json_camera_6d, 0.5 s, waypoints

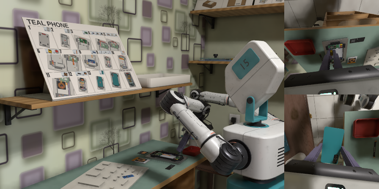R 324 255 1865, -1 99 12, -74 7 -67, 78. L 200 286 1590, -39 86 34, -51 10 -85, 12. Base. Camera 541, 1 -99 -13
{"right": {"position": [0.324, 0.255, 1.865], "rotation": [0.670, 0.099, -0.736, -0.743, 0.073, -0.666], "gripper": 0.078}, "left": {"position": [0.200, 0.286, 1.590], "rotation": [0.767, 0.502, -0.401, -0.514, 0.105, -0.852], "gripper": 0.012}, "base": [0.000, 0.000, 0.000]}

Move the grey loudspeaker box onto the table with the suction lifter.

{"right": {"position": [0.324, 0.255, 1.865], "rotation": [0.670, 0.099, -0.736, -0.743, 0.073, -0.666], "gripper": 0.069}, "left": {"position": [0.200, 0.303, 1.592], "rotation": [0.766, 0.501, -0.403, -0.515, 0.103, -0.851], "gripper": 0.000}, "base": [0.000, 0.000, 0.000]}
